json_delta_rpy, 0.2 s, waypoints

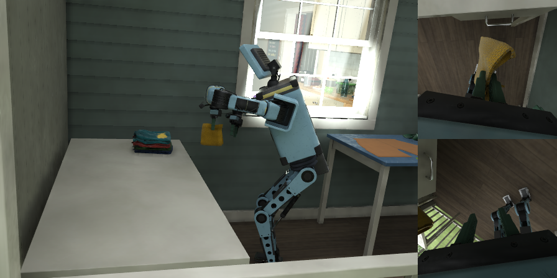R 344 -159 878, 5 41 -91, -33 -85 -40, 45. L 446 94 968, 0 4 -100, 15 -99 -4, 9. Base. Camera 61 2409 1514, 17 -95 -26, -98 -19 8

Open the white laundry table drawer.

{"right": {"position": {"x": -0.9, "y": -0.1, "z": -22.0}, "rotation": {"roll": -0.1, "pitch": 0.5, "yaw": 0.0}}, "left": {"position": {"x": 0.0, "y": 1.0, "z": -22.0}, "rotation": {"roll": 0.0, "pitch": 0.6, "yaw": -0.5}, "grip": 0.04}}
